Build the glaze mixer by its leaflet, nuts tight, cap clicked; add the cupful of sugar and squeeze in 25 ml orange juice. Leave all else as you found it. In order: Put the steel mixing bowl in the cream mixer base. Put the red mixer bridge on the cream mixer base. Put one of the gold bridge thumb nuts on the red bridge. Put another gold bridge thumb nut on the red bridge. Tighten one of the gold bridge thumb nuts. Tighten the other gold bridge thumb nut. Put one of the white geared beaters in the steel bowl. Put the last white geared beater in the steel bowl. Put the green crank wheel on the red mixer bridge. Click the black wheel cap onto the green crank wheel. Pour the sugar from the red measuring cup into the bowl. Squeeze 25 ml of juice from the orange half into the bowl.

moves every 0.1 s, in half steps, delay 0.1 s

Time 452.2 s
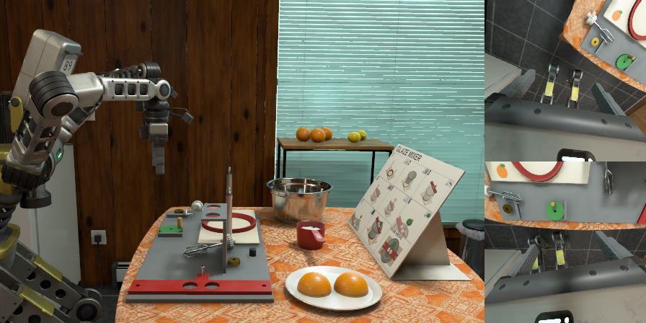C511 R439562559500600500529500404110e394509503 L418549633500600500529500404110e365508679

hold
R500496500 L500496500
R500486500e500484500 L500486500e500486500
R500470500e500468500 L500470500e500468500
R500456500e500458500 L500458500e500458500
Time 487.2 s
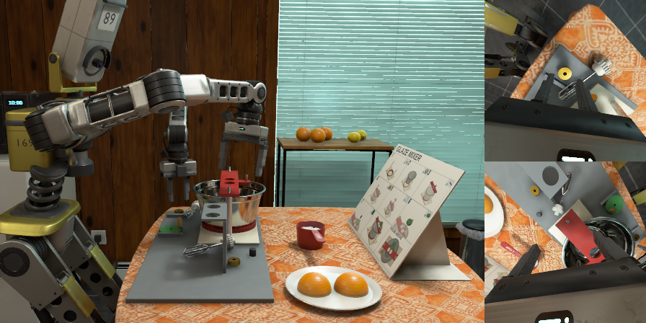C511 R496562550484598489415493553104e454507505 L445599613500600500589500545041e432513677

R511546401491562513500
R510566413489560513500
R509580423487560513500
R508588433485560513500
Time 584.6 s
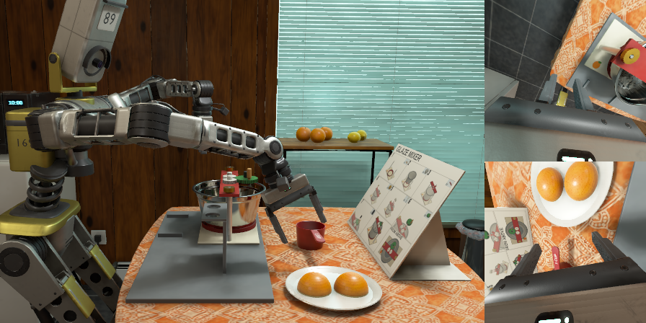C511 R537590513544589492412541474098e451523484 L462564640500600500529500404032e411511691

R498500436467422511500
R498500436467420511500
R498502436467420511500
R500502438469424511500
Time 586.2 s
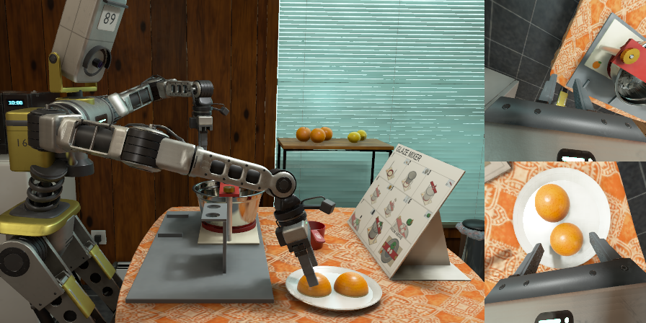C511 R539605485537593495487500401089e449535480 L462564640500600500529500404032e411511691

R506530497
R502516500
hold
hold
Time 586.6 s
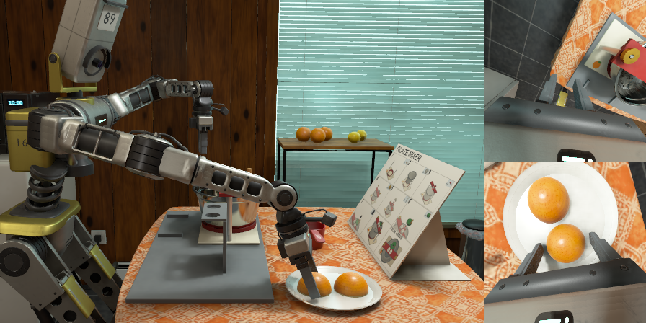C511 R540611485537593495487500401089e450540483 L462564640500600500529500404032e411511691

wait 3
R502500500
hold
R502500500
hold
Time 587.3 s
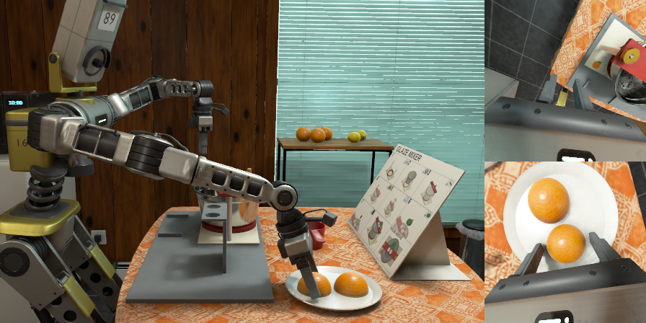C511 R540611485537593495487500401089e451540484 L462564640500600500529500404032e411511691

hold
hold
R500500500500500500497
hold
R500500500500500500497
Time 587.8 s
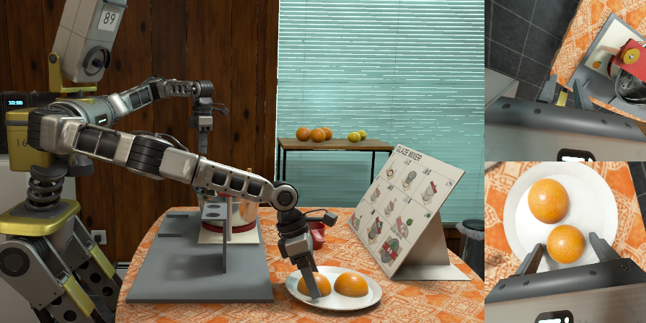C511 R540611485537593495487500401086e451540484 L462564640500600500529500404032e411511691

hold
R500500500500500500497
hold
R500500500500500500497
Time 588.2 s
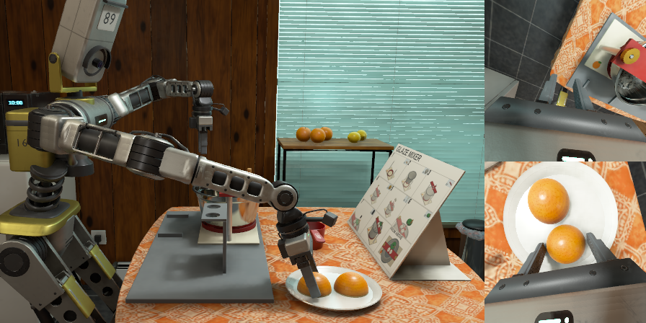C511 R540611485537593495487500401080e451540484 L462564640500600500529500404032e411511691

hold
R500500500500500500497
hold
R500500500500500500497
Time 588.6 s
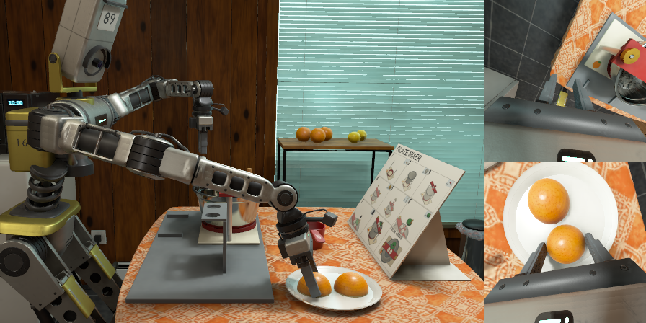C511 R540611485537593495487500401074e451540484 L462564640500600500529500404032e411511691

hold
R500500500500500500497
hold
R500496500
R500490500
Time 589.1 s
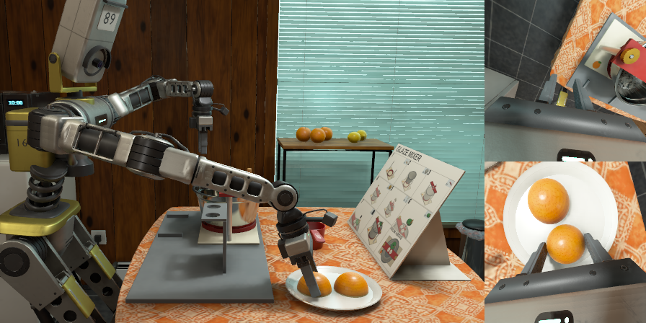C511 R540611485537593495487500401072e451540484 L462564640500600500529500404032e411511691

R500486500
R500484500
R500488500
hold
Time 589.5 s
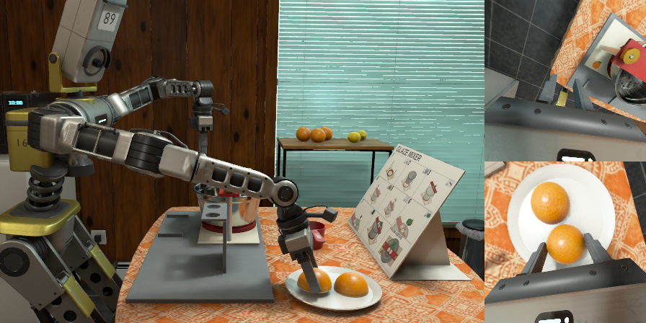C511 R540609485537593495487500401072e450538483 L462564640500600500529500404032e411511691

R500498500
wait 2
R500482500 L500500500500500500540
R498464502e499470490 L500500498498498500540
R493442509 L501502490490488499540
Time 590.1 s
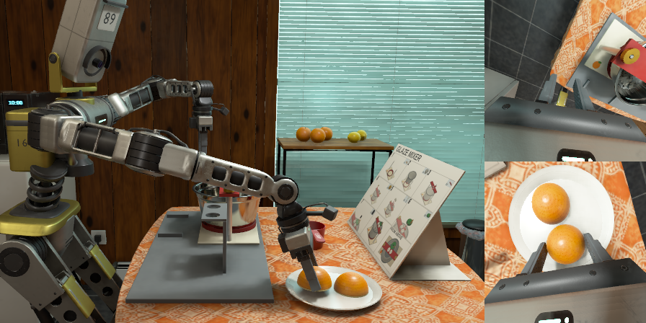C511 R540607485537593495487500401071e450537483 L462564640500600500529500404046e411511691

R484426522500498500500 L504504480478478496519
R472416541500496500500 L505506465462464497500
R459414560500492500500 L506506453450454498500
R454412568500490500500 L507506447442448503500
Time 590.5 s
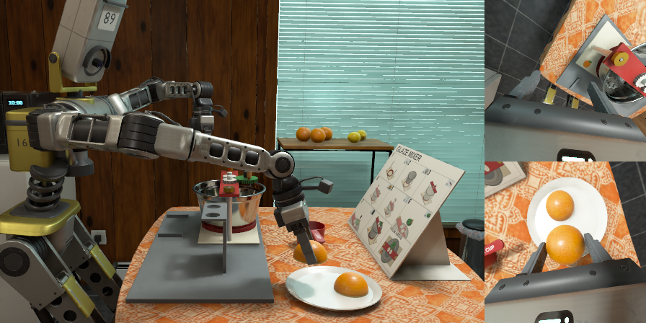C511 R537592490538593495488500401071e447526477 L463564635503599484544484411092e408514693

R450412571500490502500 L509504445439446509500
R448418575500490502500 L509502445435448516500
R447424581500490502500 L509500445434452520500
R442436588500490500500 L507500447432456524500
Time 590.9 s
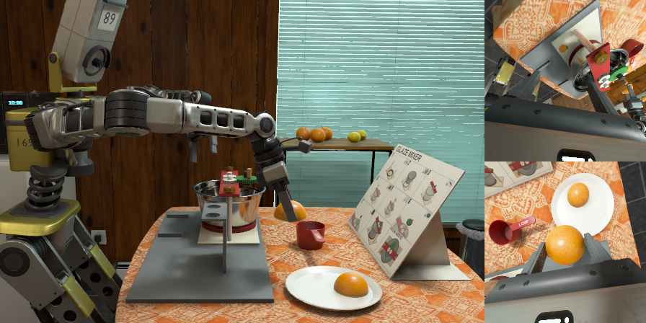C511 R526574505538593498495500400071e442515472 L465565624511583445574457449092e401521697

R436450594500490500500 L508498449432460530500
R432466596500490502500e499466516 L508498449431466534500
R433478600500490502500e506468526 L508496451429472536500
R431492603500490502500e511476529 L506496453429478540500
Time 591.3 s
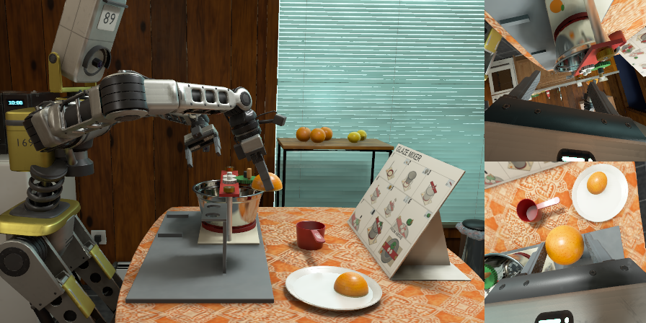C511 R513563524538593500502499400071e441507473 L466565612517550415592462496092e397528699

R431498603500490500500e515480537 L508496455433484540500
R431500601500490500500e518482543 L510498455447490533500
R431500601502490502500e519480551 L508500453462494523500
R429500601502490502500 L506500455479498512500e533518487
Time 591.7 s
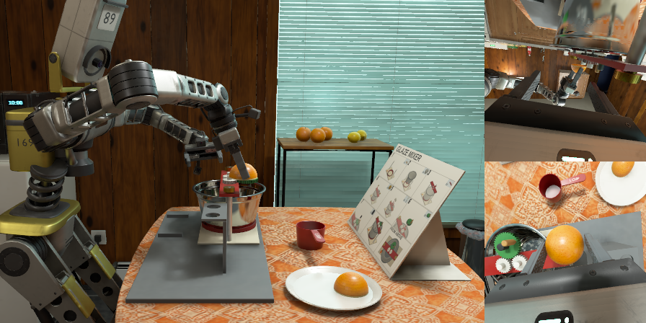C511 R498562546538592503510499400071e444502481 L468565603520512403598493519092e402535697

R429500601500490500500 L505500463
R430500599500490500500 L504500480
R436500594500490500500
R447502579500492502500 L500500500
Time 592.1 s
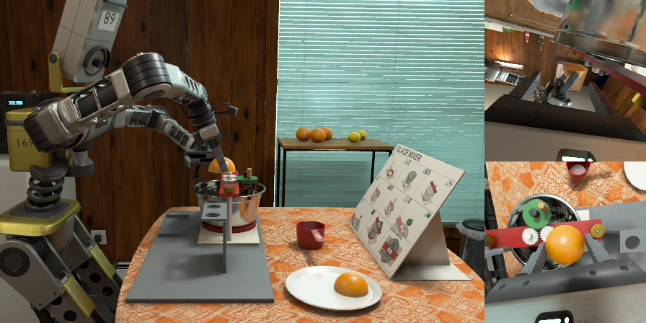C511 R483562568537593506517499401071e448498495 L469565595520504402598500520092e408538695

R457506560
R475516536502498500500
R487522517
R496516504
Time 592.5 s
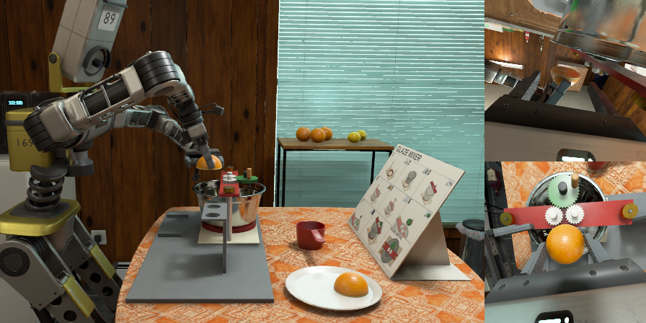C511 R474563582537593507520499402071e450497507 L469565595521504402598500521092e408538695

hold
hold
L508500475
L514500451
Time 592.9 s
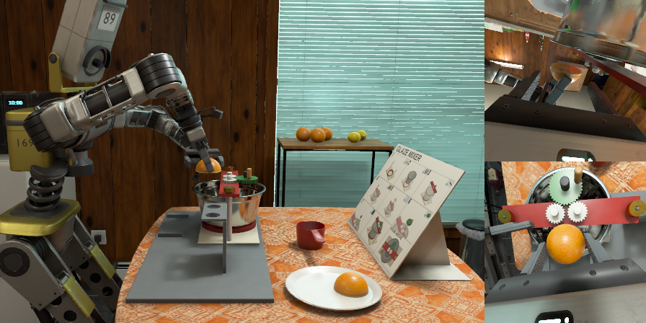C511 R473566582537593507521500402071e451498508 L469565595521504402598500521092e408538695

L515500440498500500500
L513500445
L510500455
L507500465
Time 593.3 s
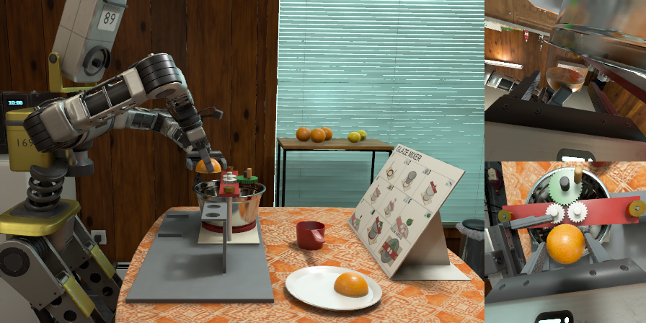C511 R473566582537593508521500402071e451498508 L472565584520503402598500520092e416542690

L504500482
hold
hold
hold
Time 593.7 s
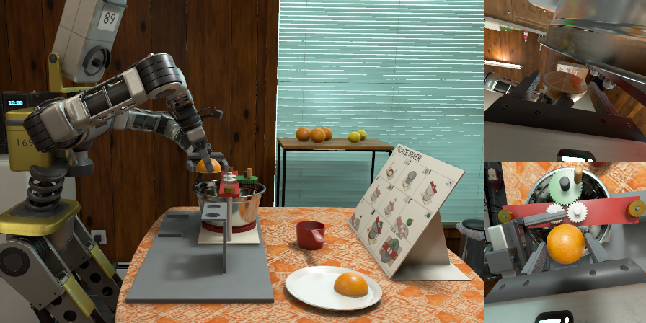C511 R473566582537593508521500402071e451498508 L473565579521503402598500521092e420543688

hold
hold
L498500500
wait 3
R500500500500500500495 L500500500500500500495
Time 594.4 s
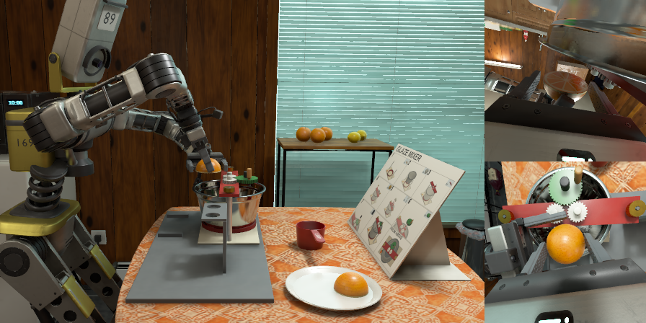C511 R473566582537593508521500402071e451498508 L473565579521503402598500521092e419543688

hold
L500500500500500500495
hold
R500498500500500500495 L500498500500500500495
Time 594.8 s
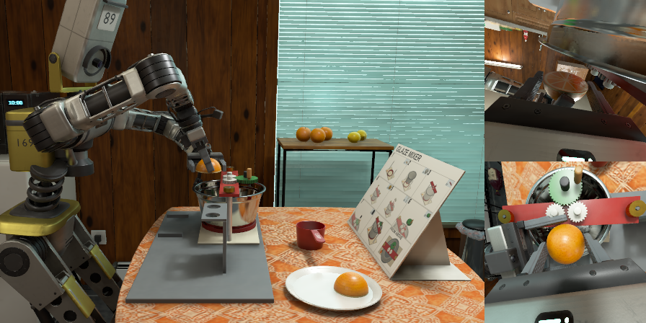C511 R473566582537593508521500402070e451498508 L473565579521503402598500521081e419543688

hold
R500498500500500500505 L500500500500500500495
hold
R500500500 L500500500500500500495
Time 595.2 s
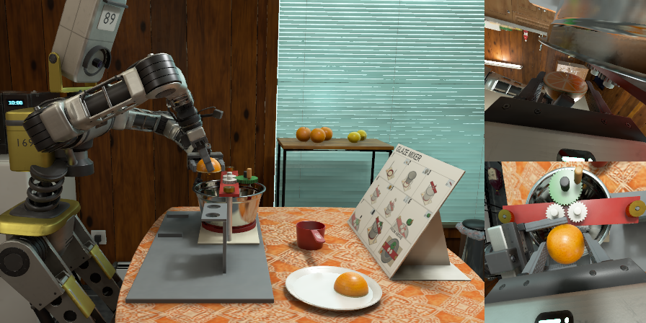C511 R473565582537593508521500402068e451498508 L473565579521503402598500521073e419543688

hold
hold
hold
L500500500500500500495
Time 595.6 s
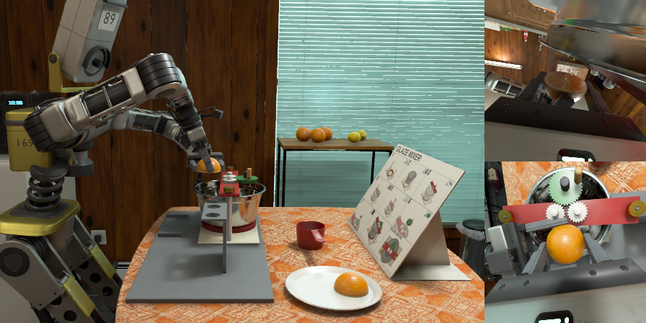C511 R473565582537593508521500402068e451498508 L473565579521503402598500521071e419543688

hold
L500498500500500500505
hold
hold
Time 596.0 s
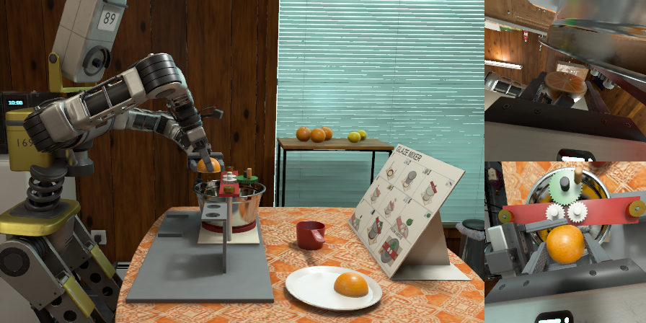C511 R473565582537593508521500402069e451498508 L473565579521503402598500521070e419543688

L500500500500500500505
hold
hold
hold
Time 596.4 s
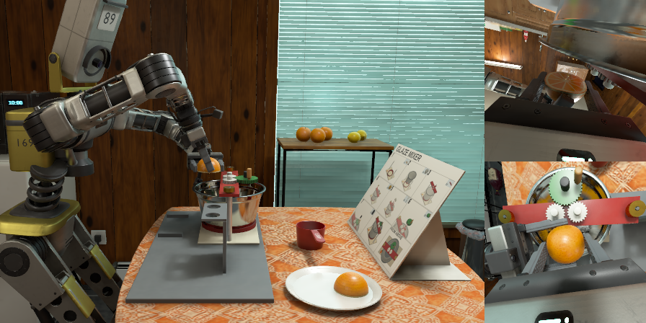C511 R473565582537593508521500402069e451498508 L473565579521503402598500521069e419543688

hold
hold
R498502500
hold
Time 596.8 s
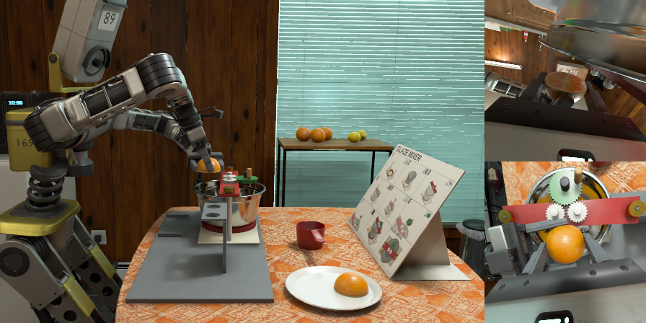C511 R473565582537593508521500402069e451498508 L473565579521503402598500521069e419543688

hold
hold
hold
R500502500500500500492 L500498500500498500492
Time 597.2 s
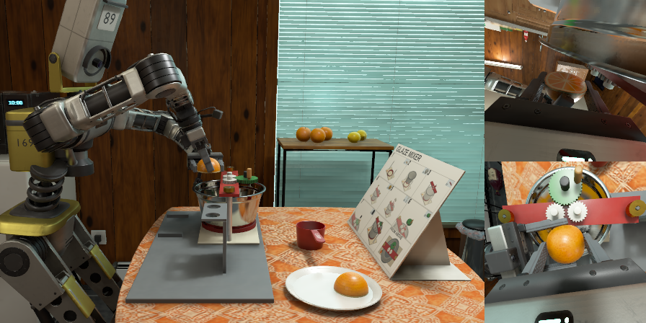C511 R473566582537593508521500402068e451498508 L473565579520503402598500521069e419543688

hold
hold
hold
R500500500500500500493 L500498500500500498493
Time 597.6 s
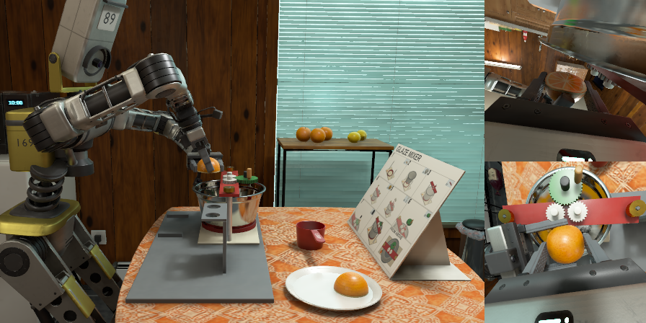C511 R473566582537593508521500402067e451498508 L473565579521504402598500521068e419543688

hold
hold
R500502500
hold
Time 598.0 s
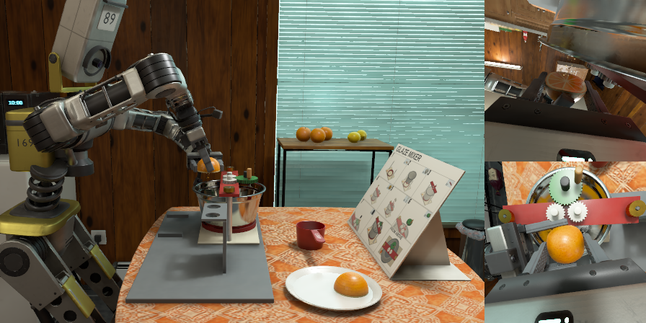C511 R473565582537593508521500402067e451498508 L473565579521504402598499521067e419543688

L500500500
R500502500500500502490 L500500500500500500490
hold
R500500500500500500490 L500498500498500500490
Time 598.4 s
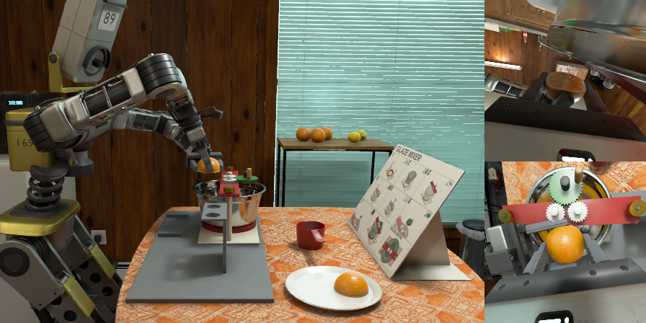C511 R473566582537593508521500402065e451498508 L473565579521504402598500521066e419543688

R500500500500500500490 L500498500498500500490
R500500500500500500490 L500498500500500500490
hold
hold
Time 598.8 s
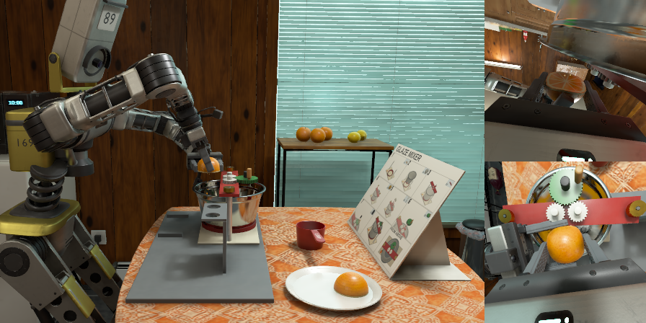C511 R473565582537593508521500402065e451498508 L473565579521503402598500521065e419543688

R500502500
hold
hold
hold
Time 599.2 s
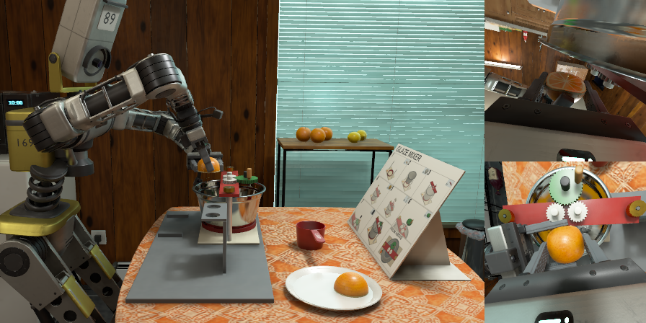C511 R473565582537593508521500402065e451498508 L473565579521503402598500521065e419543688

hold
hold
hold
hold
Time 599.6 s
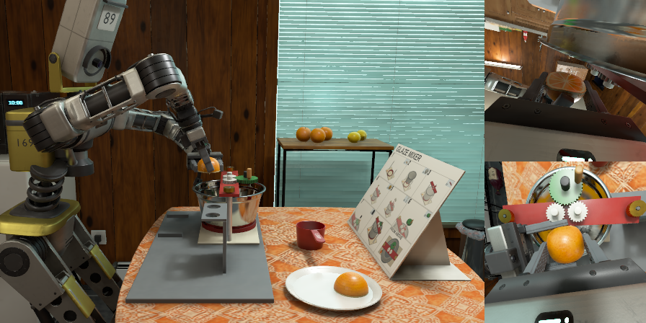C511 R473566582537593508521500402065e451498508 L473565579521503402598500521065e419543688

hold
hold
hold
hold
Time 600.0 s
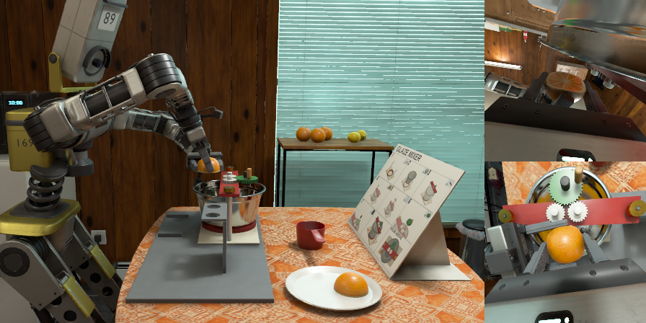C511 R473566582537593508521500402065e451498508 L473565579521503402598500521065e419543688

hold
hold
hold
hold
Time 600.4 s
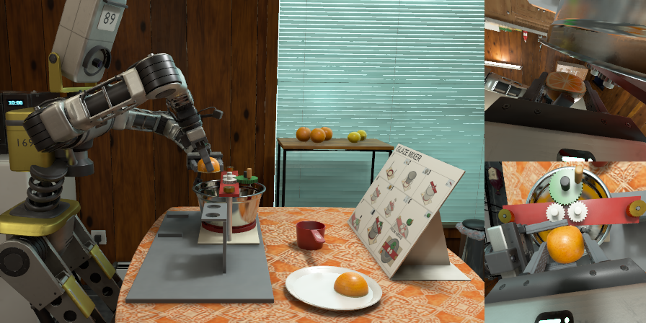C511 R473566582537593508521500402065e451498507 L473565579521503402598500521065e419543688

hold
hold
hold
hold
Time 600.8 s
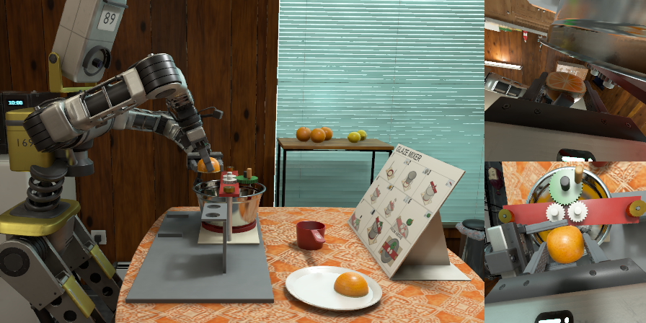C511 R473566582537593508521500402065e451498507 L473565579521503402598500521065e419543688

hold
hold
hold
hold
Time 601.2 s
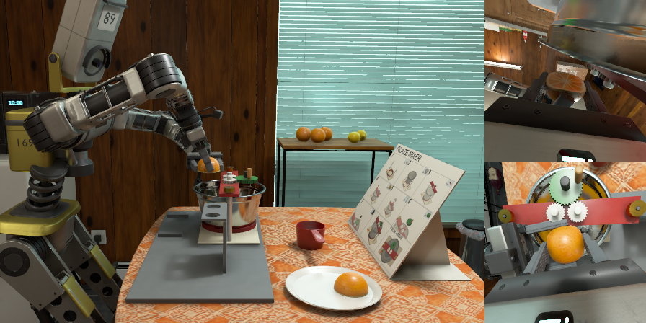C511 R473566582537593508521500402065e451498507 L473565579521503402598500521065e419543688

hold
hold
hold
L500500500500500500527
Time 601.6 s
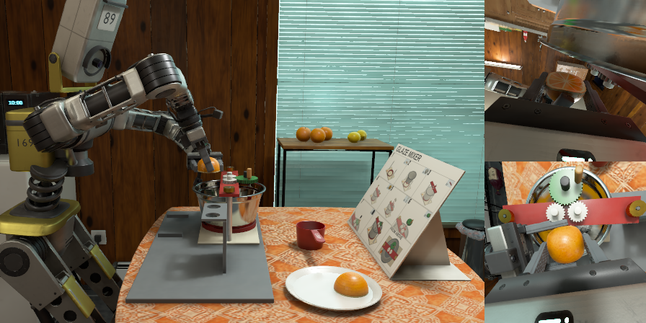C511 R473566582537593508521500402065e451498507 L473565579521503402598500521065e419543688

hold
hold
hold
L500500500
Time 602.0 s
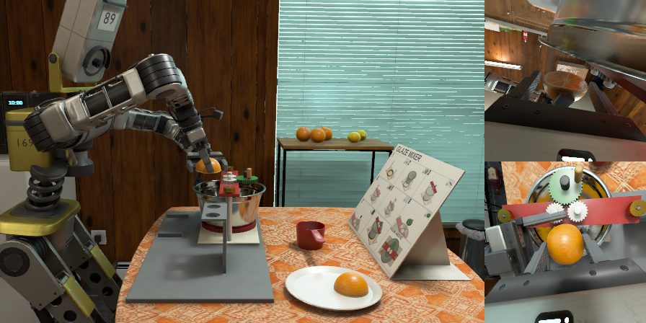C511 R473566582537593508521500402064e451498508 L473565579521503402598500521092e419543688

hold
hold
L497500512
L493500533e479484516
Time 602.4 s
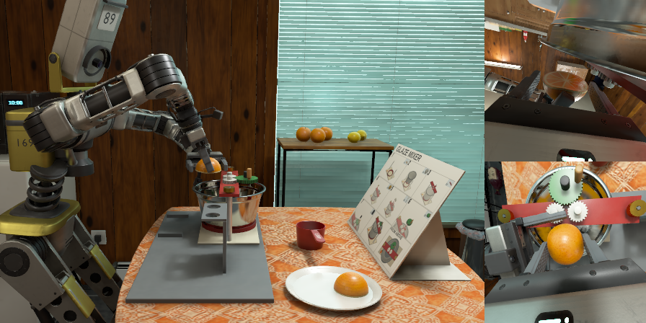C511 R473566582537593508521500402064e451498508 L473565579521503402598500521092e419543688

L489496551
L486490566
R505494491 L484482572
R516484476500502500500 L484472570
